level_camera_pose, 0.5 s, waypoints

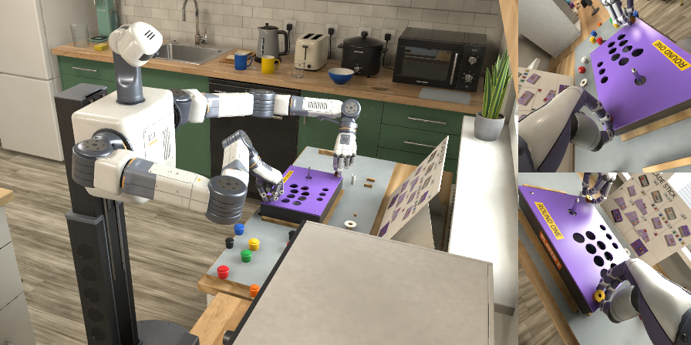R 52 807 1419, 0 100 0, 100 0 10, 4, tips 9 36 122, 24 58 124, 6 51 121, -10 43 56, -22 42 51. L 302 804 1615, 1 100 0, 25 -1 97, 7, tips 14 -31 124, 20 -39 117, 5 -66 125, -10 -41 60, -22 -40 55. Camera 897, 1 45 89, 100 -2 0
R513702605500600500600500510004t500500500i500500500m500500500r500500500l500500500 L576701654501600500525499597007t500500500i500500500m500500500r500500500l500500500

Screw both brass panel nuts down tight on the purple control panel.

R513702605500600500599500510000t518524489i498489495m500499500 L574701652500600500526500596029t501505500i504467508m501497500r500500503l500500503
